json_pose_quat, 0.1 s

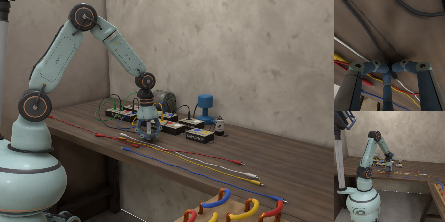R 344 -230 10, -3 -10 -99, 32 -94 9, 7, tips 0 -10 130, 12 8 132, -10 0 130. Base. Camera -760 -1315 560, 72 64 -26, 66 -75 -1
{"arm": {"position": [0.344, -0.230, 0.010], "rotation": [0.049, 0.985, 0.162, -0.023], "gripper": 0.007, "thumb": [0.000, -0.010, 0.130], "index": [0.012, 0.008, 0.132], "middle": [-0.010, 0.000, 0.130]}, "base": [0.000, 0.000, 0.000]}

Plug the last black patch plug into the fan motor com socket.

{"arm": {"position": [0.344, -0.230, 0.021], "gripper": 0.000, "thumb": [0.000, -0.005, 0.127], "index": [-0.001, -0.001, 0.123], "middle": [0.000, -0.001, 0.124]}}
